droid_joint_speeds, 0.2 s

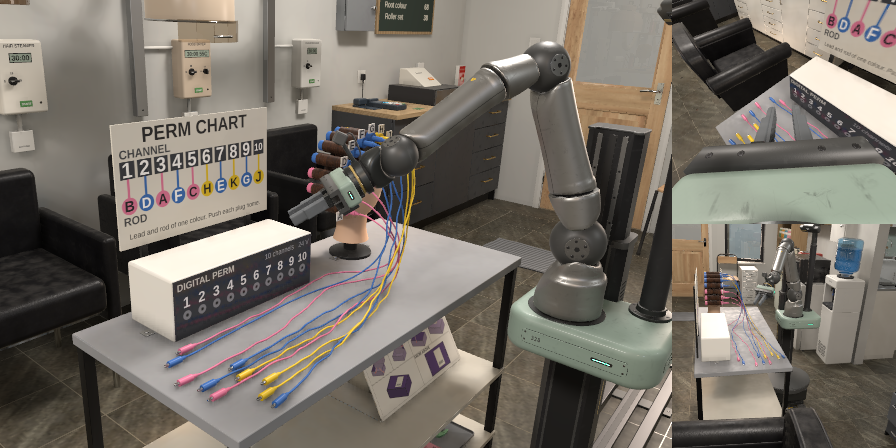R joints 73 14 42 113 -107 12 -77, 532 -376 1070, 66 -55 -51, -64 -77 1, 22. Torso joints 438. Base. Camera 1343 374 1429, -74 -59 -32, -64 77 4

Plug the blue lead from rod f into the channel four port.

[0.37, 0.84, 0.65, -0.15, -1.37, 0.14, 0.52, 0.80, 0.004, 0.000, 0.000, 0.00]
